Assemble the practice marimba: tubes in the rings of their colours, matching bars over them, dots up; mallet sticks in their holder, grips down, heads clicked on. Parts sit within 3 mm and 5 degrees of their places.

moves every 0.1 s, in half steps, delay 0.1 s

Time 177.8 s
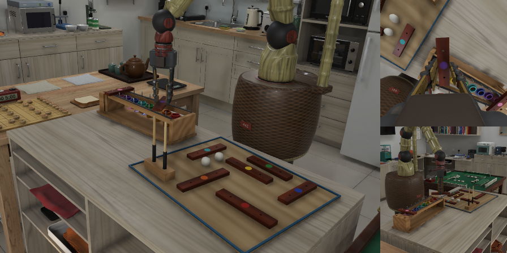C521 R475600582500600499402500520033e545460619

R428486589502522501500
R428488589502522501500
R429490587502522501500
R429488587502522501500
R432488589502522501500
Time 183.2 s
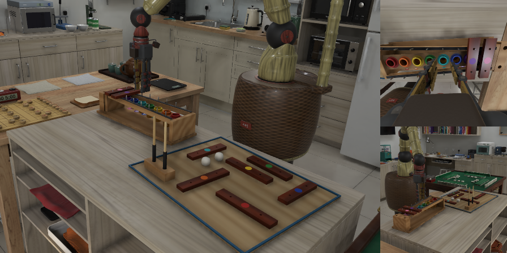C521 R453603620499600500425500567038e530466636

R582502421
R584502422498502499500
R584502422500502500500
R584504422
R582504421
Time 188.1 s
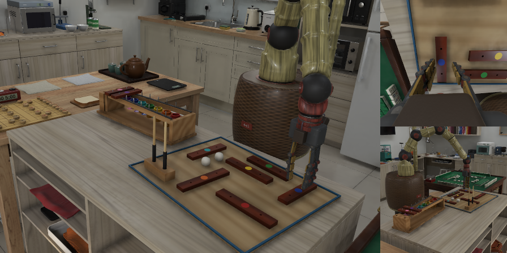C521 R588630492500600500432500574048e591484564

R502526501
R500518503
hold
R499498504
R500496503500500500460
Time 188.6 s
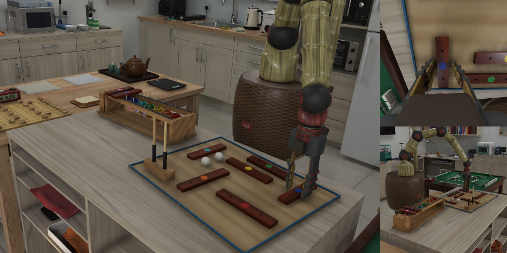C521 R588636492500600500433500574048e591488561

R500498503500500500460
R500496503500500500460
hold
R500496503500500500460
R500496503500500500460
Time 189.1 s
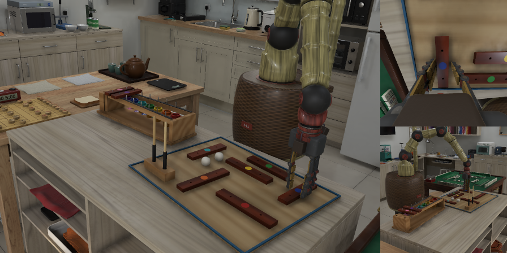C521 R588636492500600501433500574041e591488561

hold
hold
hold
hold
hold
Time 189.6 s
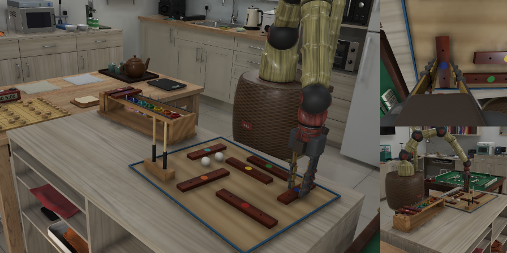C521 R588636492500600501433500574033e592488561

hold
R498482503
R495466506
R479452522
R459450542
R441452561500498500500
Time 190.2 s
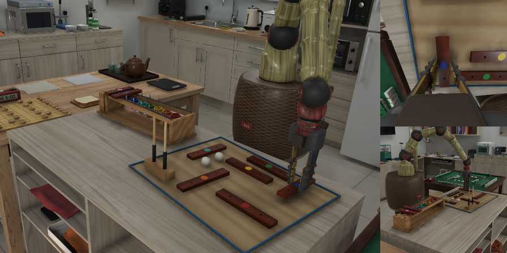C521 R587631493500600500433500574033e591484564

R429458570
R426464575500498500500
R425470576502498501500
R425474576502496501500
R425476576
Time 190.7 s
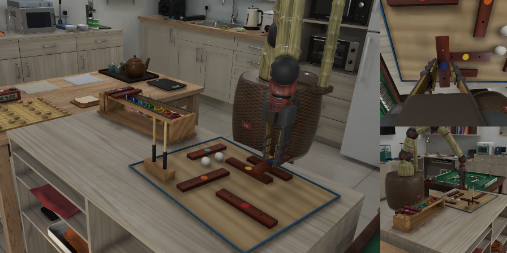C521 R568621511500600499432501573033e581472578

R423476578
R421476578502498501500
R422476577
R423476578502498501500
R423476578500498503500
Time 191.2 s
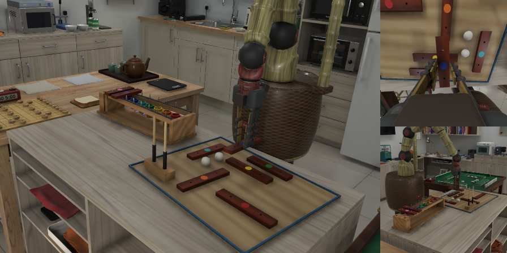C521 R547616531501600499430501572033e572464591

R423478578500498503500
R422478577502498501500
R420476575502498501500
R422476577502496501500
R422476577
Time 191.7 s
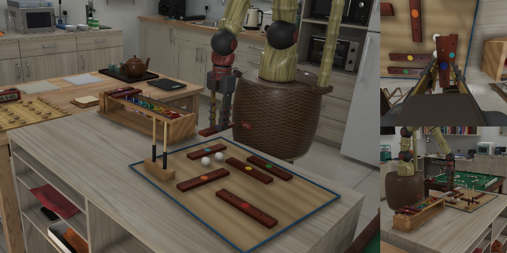C521 R526611551500600499429501570033e564459604

R421476578
R421476578503498502500
R422478577
R422478577500498503500
R420476575
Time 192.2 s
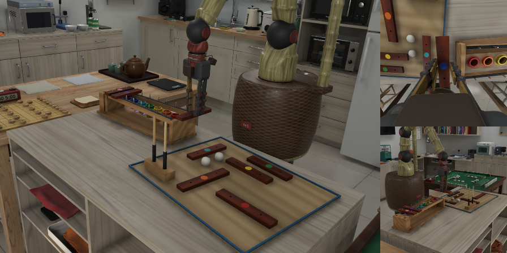C521 R505605571500600500427500569033e558457615

R419474577502498501500
R421476578502496501500
R422478577
R422478577
R420478575502498501500
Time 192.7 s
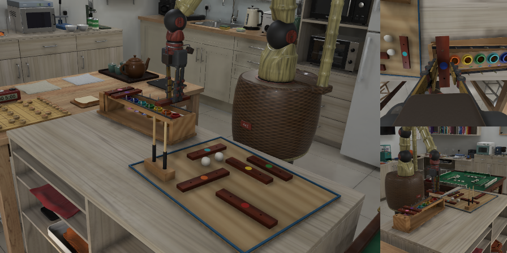C521 R484600591500600499426501567033e550456625

R420478575
R422478577502498501500
R422480577
R422484577502498501500
R422490577500498503500
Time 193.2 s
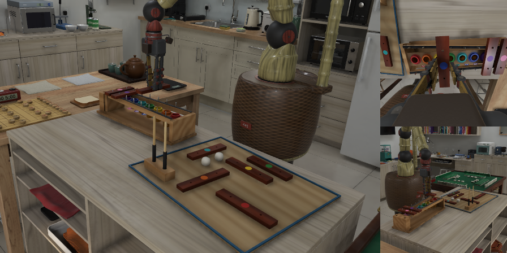C521 R463595611500600499425501566033e541458633

R423496575500498503500
R433512568
R446524554503498502500
R465534534
R484536515
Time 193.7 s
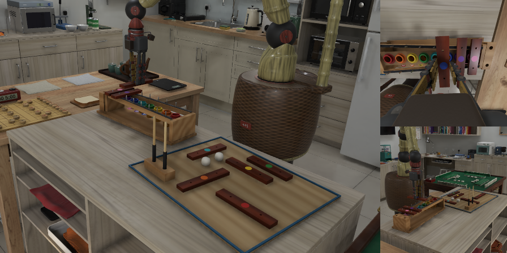C521 R444597629500600499424500565033e528466640

R499530504
R503518500
hold
hold
R502496501
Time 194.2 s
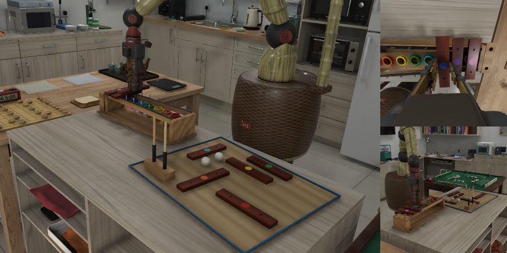C521 R441604631499600500424499564033e524470640

hold
R503496500
hold
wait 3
R506496499
R507496498
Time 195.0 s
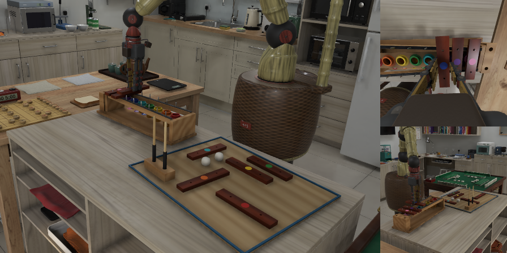C521 R441604631499600500424499564033e524470641

hold
hold
hold
R504500498500502500500
R505504496502504501500
R507510498
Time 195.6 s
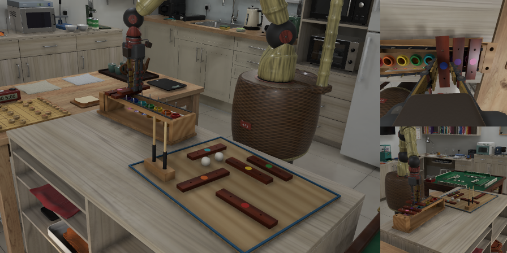C521 R442604631499600500424499565033e524470640

R506514499
R503520500
R502522501
R503518500
R503510500
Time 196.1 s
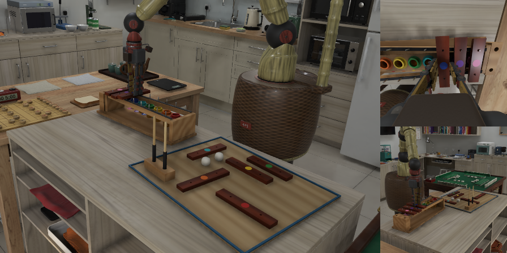C521 R442610631498600500425498566033e522472640

R503502500
hold
hold
R503498500499500502510
R503498500499500502505
hold
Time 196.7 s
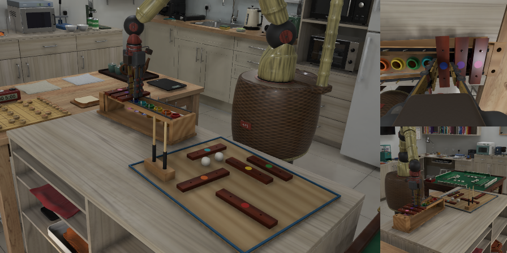C521 R442611631498600500425498566033e522473640

hold
hold
hold
R503488500
R504474501
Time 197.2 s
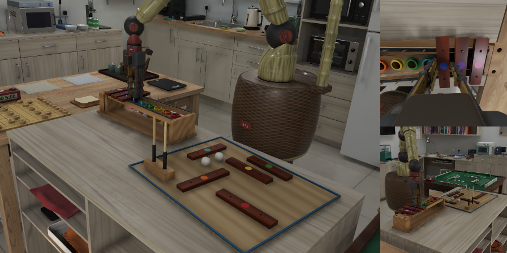C521 R442612630498600500425498566038e522473640

R511462491500502500500
R528458476
R547462455
R564472436501502498500
R575482424501504498510
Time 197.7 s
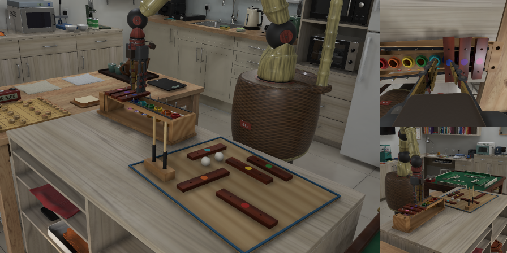C521 R447604626498600500425498566038e528467638

R581490420
R579494422498504499500
R579496422
R579498422498504499500
R581500420498504499500
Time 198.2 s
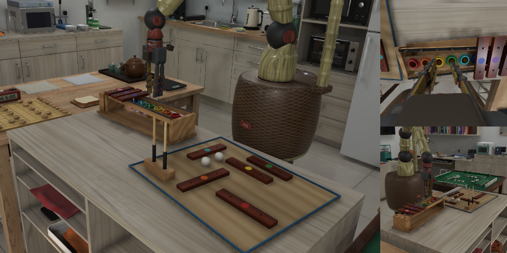C521 R468602605498600501427498569041e541460629

R581502420500504497500
R581500420
R579500419498504499500
R579502422
R579506422497504498500
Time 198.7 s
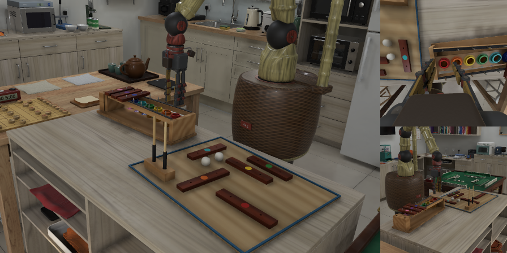C521 R489603584498600501430498571048e551457620

R579512422497504498500
R575522424
R573532427500504497500
R567546432
R557562442497502498500
